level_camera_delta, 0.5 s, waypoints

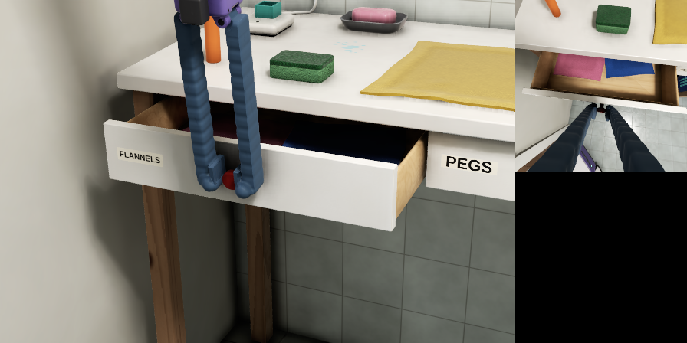R -58 534 1146, 5 99 15, 90 2 -43, 29. Camera 1314, -1 42 91, 100 3 0

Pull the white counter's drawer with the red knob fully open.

R466500428488500504471
